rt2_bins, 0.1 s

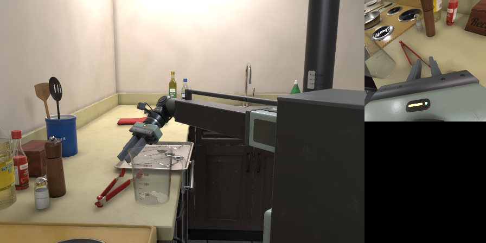R -68 810 74, -80 -9 -59, -11 99 0, 26. Camera -654 -128 410, 66 73 -19, 74 -67 0

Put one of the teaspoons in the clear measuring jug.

0 139 140 129 128 128 113 196
